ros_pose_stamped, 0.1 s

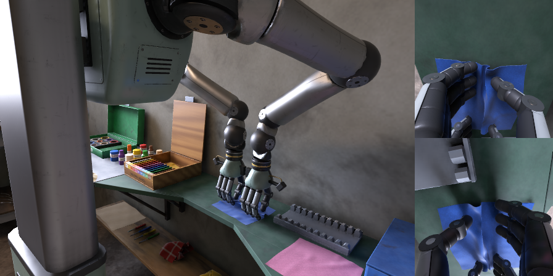R 437 -156 20, 1 0 -100, -99 16 -1, 34, tips 0 -26 145, 23 25 146, 0 25 147, -23 25 147. L 457 -38 20, 0 -1 -100, 98 -17 0, 21, tips 0 20 145, 23 -18 147, 0 -18 147, -23 -19 147. Base. Camera -275 -535 454, 74 63 -24, 65 -76 2
right_pose: {position: {x: 0.4371, y: -0.1557, z: 0.0204}, orientation: {x: -0.647, y: 0.762, z: -0.004, w: 0.004}}
right_gripper: {position: 0.0338}
right_thumb: {thumb_x: 0.0000, thumb_y: -0.0265, thumb_z: 0.1450}
right_index: {index_x: 0.0230, index_y: 0.0249, index_z: 0.1463}
right_middle: {middle_x: 0.0000, middle_y: 0.0250, middle_z: 0.1465}
right_ring: {ring_x: -0.0230, ring_y: 0.0253, ring_z: 0.1468}
left_pose: {position: {x: 0.4568, y: -0.0380, z: 0.0196}, orientation: {x: 0.766, y: 0.643, z: -0.003, w: 0.001}}
left_gripper: {position: 0.0205}
left_thumb: {thumb_x: 0.0000, thumb_y: 0.0197, thumb_z: 0.1449}
left_index: {index_x: 0.0230, index_y: -0.0185, index_z: 0.1465}
left_middle: {middle_x: 0.0000, middle_y: -0.0185, middle_z: 0.1466}
left_ring: {ring_x: -0.0230, ring_y: -0.0185, ring_z: 0.1468}
base: {forward: 0.0000, left: 0.0000, turn_left: 0.000}

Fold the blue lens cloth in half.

right_pose: {position: {x: 0.4371, y: -0.1547, z: 0.0175}, orientation: {x: -0.648, y: 0.762, z: -0.004, w: 0.004}}
right_gripper: {position: 0.0340}
right_thumb: {thumb_x: 0.0000, thumb_y: -0.0267, thumb_z: 0.1449}
right_index: {index_x: 0.0230, index_y: 0.0247, index_z: 0.1471}
right_middle: {middle_x: 0.0000, middle_y: 0.0252, middle_z: 0.1464}
right_ring: {ring_x: -0.0230, ring_y: 0.0255, ring_z: 0.1468}
left_pose: {position: {x: 0.4560, y: -0.0376, z: 0.0167}, orientation: {x: 0.766, y: 0.642, z: -0.003, w: 0.001}}
left_gripper: {position: 0.0207}
left_thumb: {thumb_x: 0.0000, thumb_y: 0.0202, thumb_z: 0.1450}
left_index: {index_x: 0.0230, index_y: -0.0183, index_z: 0.1466}
left_middle: {middle_x: 0.0000, middle_y: -0.0183, middle_z: 0.1467}
left_ring: {ring_x: -0.0230, ring_y: -0.0189, ring_z: 0.1469}
